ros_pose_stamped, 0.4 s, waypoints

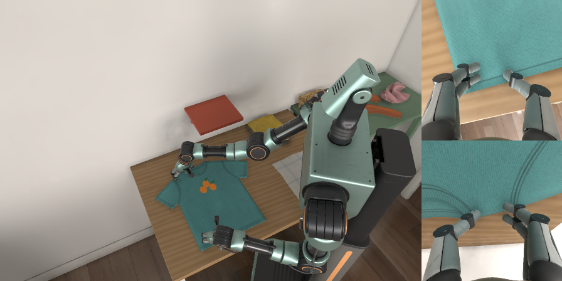R 669 -164 26, 27 -10 -96, 63 77 10, 39, tips 0 -29 145, 12 27 147, -12 27 147. L 419 125 24, 26 -36 -90, -93 -35 -13, 40, tips 0 29 145, 12 -28 147, -12 -28 147. Base. Camera 242 697 1297, 20 -65 -74, -97 -26 -3
right_pose: {position: {x: 0.6685, y: -0.1639, z: 0.0258}, orientation: {x: 0.337, y: 0.930, z: -0.002, w: 0.147}}
right_gripper: {position: 0.0388}
right_thumb: {thumb_x: 0.0000, thumb_y: -0.0288, thumb_z: 0.1454}
right_index: {index_x: 0.0115, index_y: 0.0271, index_z: 0.1469}
right_middle: {middle_x: -0.0115, middle_y: 0.0271, middle_z: 0.1469}
left_pose: {position: {x: 0.4189, y: 0.1252, z: 0.0243}, orientation: {x: 0.793, y: -0.564, z: 0.216, w: 0.072}}
left_gripper: {position: 0.0400}
left_thumb: {thumb_x: 0.0000, thumb_y: 0.0290, thumb_z: 0.1452}
left_index: {index_x: 0.0115, index_y: -0.0280, index_z: 0.1467}
left_middle: {middle_x: -0.0115, middle_y: -0.0280, middle_z: 0.1467}
base: {forward: 0.0000, left: 0.0000, turn_left: 0.000}

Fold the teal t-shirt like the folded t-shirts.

right_pose: {position: {x: 0.6695, y: -0.1634, z: 0.0233}, orientation: {x: 0.337, y: 0.930, z: -0.002, w: 0.147}}
right_gripper: {position: 0.0393}
right_thumb: {thumb_x: 0.0000, thumb_y: -0.0285, thumb_z: 0.1455}
right_index: {index_x: 0.0115, index_y: 0.0274, index_z: 0.1470}
right_middle: {middle_x: -0.0115, middle_y: 0.0274, middle_z: 0.1470}
left_pose: {position: {x: 0.4205, y: 0.1224, z: 0.0188}, orientation: {x: 0.793, y: -0.564, z: 0.217, w: 0.072}}
left_gripper: {position: 0.0402}
left_thumb: {thumb_x: 0.0000, thumb_y: 0.0289, thumb_z: 0.1449}
left_index: {index_x: 0.0115, index_y: -0.0282, index_z: 0.1462}
left_middle: {middle_x: -0.0115, middle_y: -0.0282, middle_z: 0.1462}
